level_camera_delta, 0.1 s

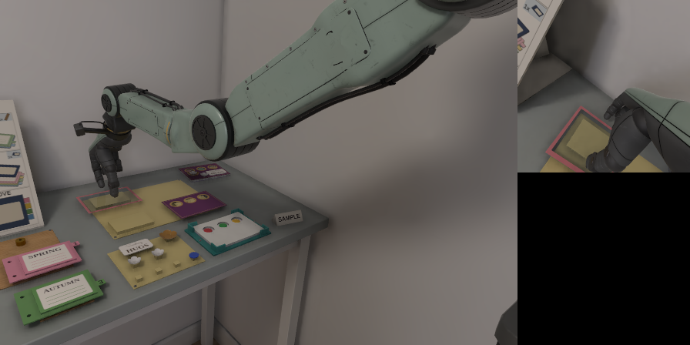R -372 422 888, 9 99 -10, -64 14 75, 52, tips 20 7 149, 20 104 150, 7 52 90, -13 49 80. Base. Camera 461, 3 37 93, 100 -8 0

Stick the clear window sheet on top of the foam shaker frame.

R498503501501500501500t500501500i500500500m501501501r500500500 B500500500
